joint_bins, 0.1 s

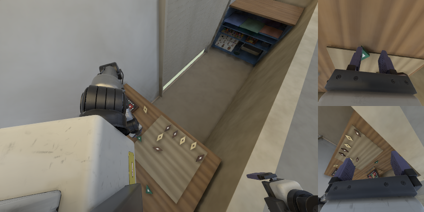R joints 84 29 -79 107 88 -99 78, 480 -80 1245, 0 0 -100, 0 -100 0, 94. L joints -25 64 -61 132 0 -66 27, 40 283 880, 2 1 -100, 78 63 2, 44. Torso joints 538. Base. Camera 170 63 1668, 8 46 -88, 99 -16 0

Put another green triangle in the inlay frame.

128 128 128 128 128 128 128 255 131 122 127 127 130 124 125 119 128 128 128 128
